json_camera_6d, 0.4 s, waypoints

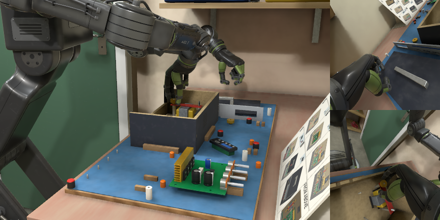R 31 -35 1150, 0 96 29, -39 -26 88, 33, tips 15 23 124, 23 71 125, 6 70 125, -10 40 66, -22 39 59. L 248 -89 1338, 12 98 16, -67 -4 74, 11, tips 18 -28 106, 18 -66 108, 6 -43 74, -10 -40 66, -22 -39 60. Base. Camera 390, -1 -96 -29
{"right": {"position": [0.031, -0.035, 1.150], "rotation": [-0.922, 0.112, -0.371, -0.388, -0.264, 0.883], "gripper": 0.033, "thumb": [0.015, 0.023, 0.124], "index": [0.023, 0.071, 0.125], "middle": [0.006, 0.070, 0.125], "ring": [-0.010, 0.040, 0.066], "little": [-0.022, 0.039, 0.059]}, "left": {"position": [0.248, -0.089, 1.338], "rotation": [-0.733, 0.197, -0.651, -0.669, -0.037, 0.742], "gripper": 0.011, "thumb": [0.018, -0.028, 0.106], "index": [0.018, -0.066, 0.108], "middle": [0.006, -0.043, 0.074], "ring": [-0.010, -0.040, 0.066], "little": [-0.022, -0.039, 0.060]}, "base": [0.000, 0.000, 0.000]}

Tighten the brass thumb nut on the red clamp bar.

{"right": {"position": [0.031, -0.036, 1.152], "rotation": [-0.397, 0.260, -0.880, -0.918, -0.114, 0.381], "gripper": 0.022, "thumb": [0.015, 0.030, 0.124], "index": [0.023, 0.064, 0.125], "middle": [0.006, 0.069, 0.125], "ring": [-0.010, 0.040, 0.065], "little": [-0.021, 0.038, 0.059]}, "left": {"position": [0.248, -0.089, 1.339], "rotation": [-0.733, 0.197, -0.651, -0.669, -0.037, 0.742], "gripper": 0.012, "thumb": [0.018, -0.028, 0.106], "index": [0.018, -0.066, 0.108], "middle": [0.006, -0.043, 0.075], "ring": [-0.010, -0.040, 0.066], "little": [-0.021, -0.039, 0.060]}, "base": [0.000, -0.001, -0.001]}
